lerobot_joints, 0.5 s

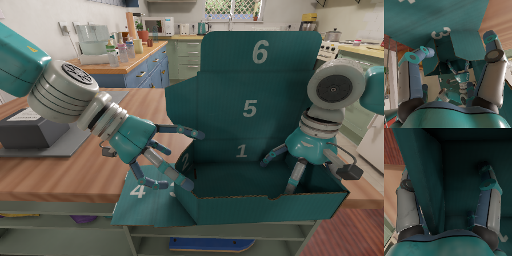R joints 42 40 -52 94 56 -91 5, 438 -232 853, -1 -2 -100, 68 73 -2, 126, tips 0 -73 123, 73 0 123, 0 75 122, -73 0 123. L joints 86 40 -117 99 -4 8 17, 415 30 914, 2 -73 -69, 89 33 -32, 126, tips 0 79 119, 42 0 123, 0 -77 119, -73 0 123. Torso joints 534. Base. Head 0 31. Camera 165 0 1151, 85 0 -52, 0 -100 0
{"right_j1.pos": 41.7, "right_j2.pos": 40.0, "right_j3.pos": -52.3, "right_j4.pos": 94.2, "right_j5.pos": 56.2, "right_j6.pos": -90.9, "right_j7.pos": 4.9, "right_grip.pos": 100, "right_thumb_x.pos": 0.0, "right_thumb_y.pos": -72.6, "right_thumb_z.pos": 123.5, "right_index_x.pos": 73.3, "right_index_y.pos": 0.0, "right_index_z.pos": 122.8, "right_middle_x.pos": 0.0, "right_middle_y.pos": 75.1, "right_middle_z.pos": 122.0, "right_ring_x.pos": -72.6, "right_ring_y.pos": 0.0, "right_ring_z.pos": 123.0, "left_j1.pos": 85.8, "left_j2.pos": 39.8, "left_j3.pos": -116.6, "left_j4.pos": 98.8, "left_j5.pos": -3.8, "left_j6.pos": 8.4, "left_j7.pos": 17.0, "left_grip.pos": 100, "left_thumb_x.pos": 0.0, "left_thumb_y.pos": 79.1, "left_thumb_z.pos": 119.2, "left_index_x.pos": 41.8, "left_index_y.pos": 0.0, "left_index_z.pos": 123.4, "left_middle_x.pos": 0.0, "left_middle_y.pos": -77.5, "left_middle_z.pos": 119.0, "left_ring_x.pos": -73.0, "left_ring_y.pos": 0.0, "left_ring_z.pos": 123.1, "t1.pos": 534.2, "forward.pos": 0.0, "left.pos": 0.0, "turn_left.pos": 0.0, "pan.pos": 0.1, "tilt.pos": 31.4}

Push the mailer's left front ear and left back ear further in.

{"right_j1.pos": 41.8, "right_j2.pos": 39.3, "right_j3.pos": -53.2, "right_j4.pos": 93.2, "right_j5.pos": 55.8, "right_j6.pos": -91.1, "right_j7.pos": 4.9, "right_grip.pos": 94, "right_thumb_x.pos": 0.0, "right_thumb_y.pos": -72.7, "right_thumb_z.pos": 123.5, "right_index_x.pos": 70.3, "right_index_y.pos": 0.0, "right_index_z.pos": 123.9, "right_middle_x.pos": 0.0, "right_middle_y.pos": 70.0, "right_middle_z.pos": 123.9, "right_ring_x.pos": -72.5, "right_ring_y.pos": 0.0, "right_ring_z.pos": 123.0, "left_j1.pos": 90.3, "left_j2.pos": 37.9, "left_j3.pos": -120.0, "left_j4.pos": 100.3, "left_j5.pos": 6.9, "left_j6.pos": 6.8, "left_j7.pos": 29.9, "left_grip.pos": 100, "left_thumb_x.pos": 0.0, "left_thumb_y.pos": 79.1, "left_thumb_z.pos": 119.1, "left_index_x.pos": 41.5, "left_index_y.pos": 0.0, "left_index_z.pos": 123.4, "left_middle_x.pos": 0.0, "left_middle_y.pos": -77.4, "left_middle_z.pos": 119.0, "left_ring_x.pos": -73.2, "left_ring_y.pos": 0.0, "left_ring_z.pos": 123.2, "t1.pos": 533.8, "forward.pos": 0.0, "left.pos": 0.0, "turn_left.pos": 0.0, "pan.pos": 0.1, "tilt.pos": 31.4}
